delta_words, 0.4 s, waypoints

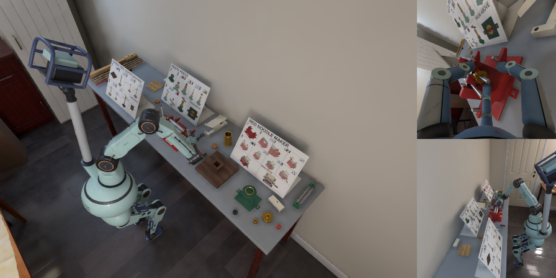R -151 1295 1152, -21 28 94, 14 96 -25, 48, tips 0 -32 147, 26 15 146, -29 17 146. Base. Camera 1396, -1 76 65, 100 2 0

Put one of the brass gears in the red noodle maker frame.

R right 13 near 14 tipaway 0 open 2t500501500i500500500m497499501 B500500500
